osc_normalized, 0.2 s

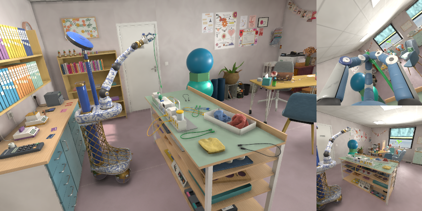R 713 41 1708, 93 0 37, 36 -31 -88, 7, tips 0 -8 144, 12 2 146, -13 5 146. Base. Camera 216 -1957 1660, 21 91 -36, 96 -26 -8

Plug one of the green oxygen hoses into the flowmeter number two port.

[0.000, 0.000, 0.000, 0.000, 0.000, 0.000, 1.00, 0.000, 0.000, 0.000, 0.000, 0.000, 0.000, 0.000, 0.000, 0.000, -0.147, 0.057, 0.001]
